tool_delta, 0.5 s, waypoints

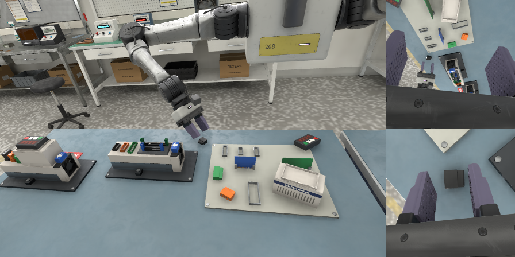R -24 432 586, 48 77 -43, -66 0 -75, 40. L 314 104 316, -9 100 -1, -56 -6 -82, 94. Base. Camera 476, -6 58 81, 99 11 0

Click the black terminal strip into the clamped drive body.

R503493494526448448500 L500500500 B500500500
